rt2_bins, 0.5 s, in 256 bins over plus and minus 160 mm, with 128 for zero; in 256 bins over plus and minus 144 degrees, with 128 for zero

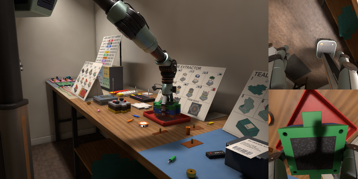R 273 -640 44, 1 0 -100, 96 -28 1, 94, tips 0 -56 146, 12 55 147, -12 55 147. L 367 308 252, 0 0 -100, 0 -100 0, 126, tips 0 75 145, 12 -74 147, -12 -74 147. Base. Camera -796 -615 350, 97 13 -18, 14 -99 0

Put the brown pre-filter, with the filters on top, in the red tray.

0 128 129 111 128 128 128 90 128 108 129 128 144 128 128 144 128 128 128 128 128 128 128 0 128 128 128 128 128 128 128 128 128 128 128 128
